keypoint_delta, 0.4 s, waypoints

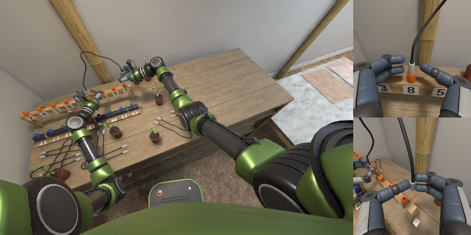R -317 536 614, -87 28 42, 42 -7 91, 5, tips 0 -11 128, 12 11 130, -12 11 130. L -506 580 520, -45 5 89, 89 9 45, 27, tips 0 23 129, 12 -22 131, -12 -22 130. Base. Camera 1608, 0 86 51, 100 0 0

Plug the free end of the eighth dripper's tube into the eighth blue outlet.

R496503487503501503499502495t500508495i500493496m500493496 L515490452502500500509502506t500500500i500500500m500499500
